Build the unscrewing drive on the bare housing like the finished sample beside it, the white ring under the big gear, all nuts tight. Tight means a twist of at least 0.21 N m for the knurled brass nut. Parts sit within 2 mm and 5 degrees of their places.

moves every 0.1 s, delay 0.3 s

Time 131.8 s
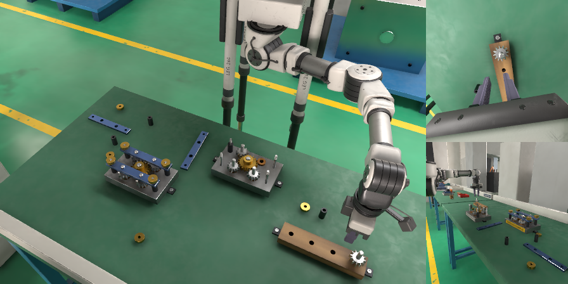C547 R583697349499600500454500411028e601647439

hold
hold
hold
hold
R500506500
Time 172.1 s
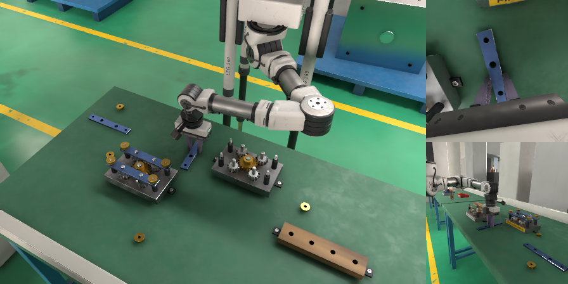C547 R480723446500600500408500538026e567659419

R521462493500481500500
R522466493500481500500
R522471492500481500500
R522475492500481500500
R522481492500480500500
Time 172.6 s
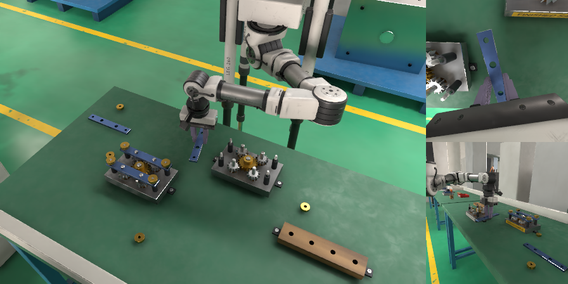C547 R486708444500600500402500520026e575651422

R522486493500480500500
R522490493500481500500
R522492493500481500500
R522495492500481500500
R522497492501480500500
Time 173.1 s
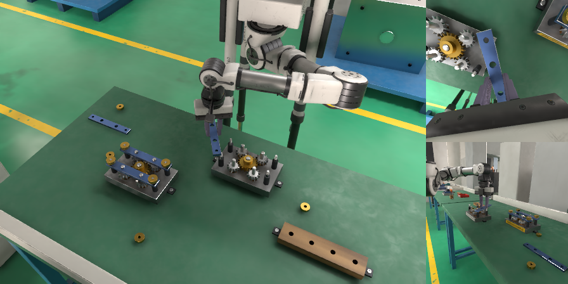C547 R498696440500600500401500485026e588644430

R522498492501481500500
R522499492500481500500
R522499492499481500500
R522499493500480500500
R522499493500481500500
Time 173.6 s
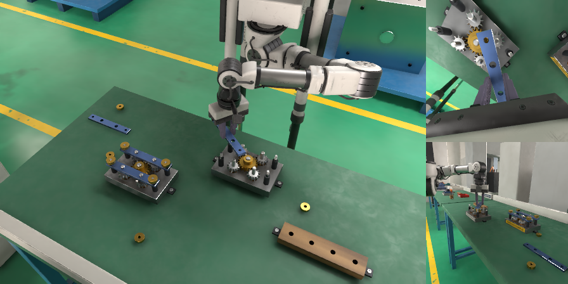C547 R509694436500600501412500453026e600643439

R522500492500481500500
R522501492500481500500
R521503492500481500500
R517506494500484499500
R513509496500489499500
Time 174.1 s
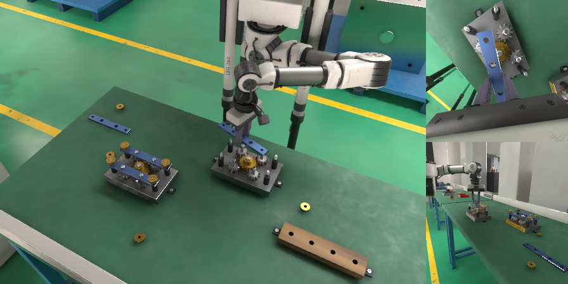C547 R520694432499600500432499426026e609643450

R507509498500494500500
R503507499
hold
hold
hold
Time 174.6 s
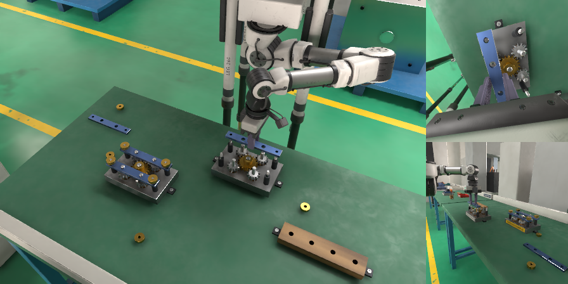C547 R528697429500600500452500412026e615643456

R500501501
R500503501
R500504501
R500505501
R500506500
R500506500
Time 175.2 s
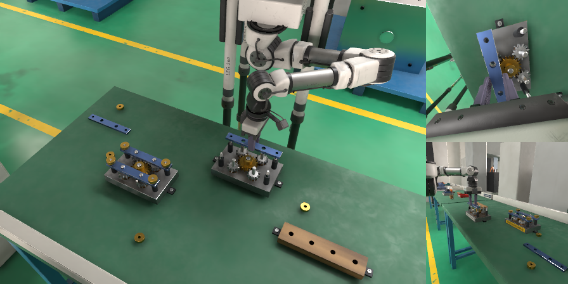C547 R528699429499600500452500412026e615644456

R500505500
R500505500
R500508500
R500511500
R500509501
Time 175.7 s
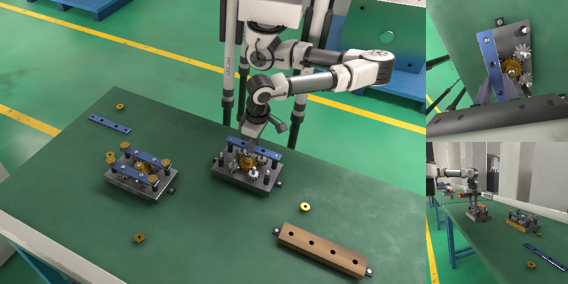C547 R528703429499600500452500412026e615646456

hold
hold
hold
R500502500500500500510
R500502500500500500506
